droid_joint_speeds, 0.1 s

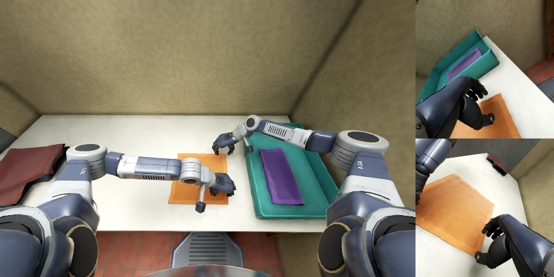R joints 34 74 -107 69 117 -48 -68, 505 -81 68, 0 0 -100, 4 100 0, 44, tips 15 18 124, 21 76 125, 4 76 126, -12 76 122, -28 78 109. L joints 28 62 -113 106 55 -42 2, 297 -59 68, 0 1 -100, -5 100 1, 44, tips 15 -18 124, 21 -76 125, 4 -76 126, -13 -77 122, -27 -78 109. Torso joints 640. Base. Head 0 52. Camera 110 0 694, 62 0 -79, 0 -100 0

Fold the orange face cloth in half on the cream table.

[-0.10, -0.11, 0.07, -0.22, 0.03, -0.12, -0.24, 0.55, 0.000, 0.000, 0.000, 0.000, 0.000, 0.000, 0.000, 0.000, 0.000, 0.000, 0.000, 0.000, 0.000, 0.000, 0.000, -0.18, -0.05, 0.01, -0.21, 0.12, 0.11, -0.18, 0.54, 0.000, 0.000, 0.000, 0.000, 0.000, 0.000, 0.000, 0.000, 0.000, 0.000, 0.000, 0.000, 0.000, 0.000, 0.000, 0.000, 0.000, 0.000, 0.00, 0.00, 0.00]
